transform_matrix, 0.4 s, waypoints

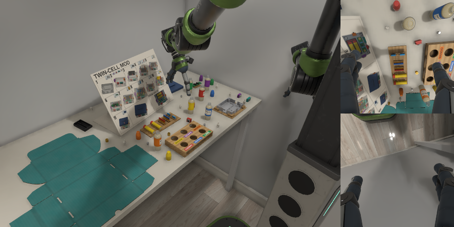R 189 -514 944, 0 0 -100, 100 0 0, 126, tips 0 -75 146, 12 74 147, -12 74 147. L 567 -52 989, 0 0 -100, -100 0 0, 126, tips 0 75 145, 12 -74 147, -12 -74 147. Base. Camera -231 617 1545, 65 -51 -57, -60 -80 3
right matrix: 0.000 1.000 -0.001 0.189 1.000 0.000 0.001 -0.514 0.001 -0.001 -1.000 0.944; gripper: 0.126; thumb: 0.000 -0.075 0.146; index: 0.012 0.074 0.147; middle: -0.012 0.074 0.147
left matrix: 0.000 -1.000 -0.001 0.567 -1.000 0.000 0.001 -0.052 -0.001 0.001 -1.000 0.989; gripper: 0.126; thumb: 0.000 0.075 0.145; index: 0.012 -0.074 0.147; middle: -0.012 -0.074 0.147
base: 0.000 0.000 0.000

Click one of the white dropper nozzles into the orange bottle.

right matrix: -0.036 0.999 -0.002 0.197 0.999 0.036 0.002 -0.498 0.002 -0.002 -1.000 0.944; gripper: 0.110; thumb: 0.000 -0.063 0.146; index: 0.012 0.061 0.147; middle: -0.012 0.061 0.147
left matrix: -0.008 -0.998 0.055 0.570 -0.999 0.010 0.031 -0.037 -0.031 -0.054 -0.998 0.978; gripper: 0.110; thumb: 0.000 0.063 0.145; index: 0.012 -0.062 0.147; middle: -0.012 -0.062 0.147
